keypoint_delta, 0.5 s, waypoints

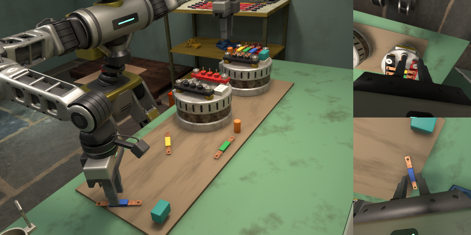R -180 455 456, 1 100 -1, -6 -1 -100, 27. L 151 307 1064, 0 100 0, 60 0 80, 29. Base. Camera 1338, -5 52 85, 99 10 0

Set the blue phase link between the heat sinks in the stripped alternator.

R498522502 L501501499498499500498499500
